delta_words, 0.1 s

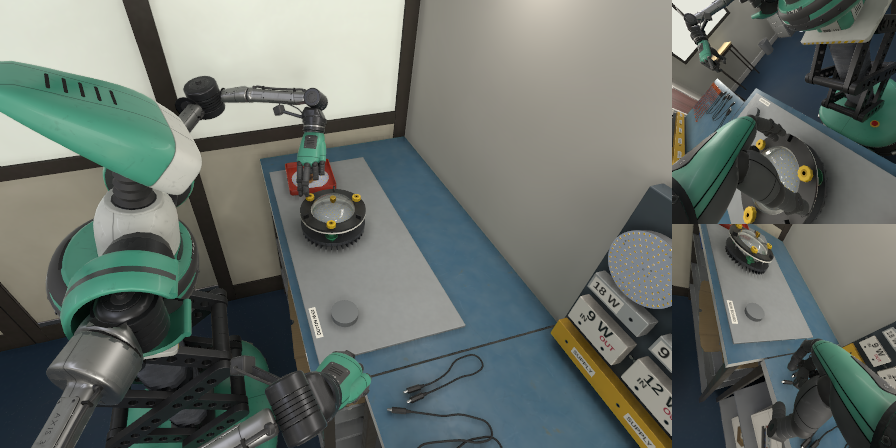R -12 648 291, 1 100 1, 50 -1 87, 30, tips 16 16 107, 16 78 107, 6 43 74, -10 40 66, -21 39 60. L -90 647 906, -1 100 1, 13 -1 99, 93, tips 15 7 124, 24 -100 125, 6 -101 125, -10 -40 66, -21 -39 59. Base. Camera 1605, -1 67 74, 100 1 0

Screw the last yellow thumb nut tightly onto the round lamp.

R down 1 open 1t500499501i500501500m500500500l500500500 L left 4 up 6 near 6 ccw 15 open 3t500505499i500494499m500494500r500500500l500500500 B500500500
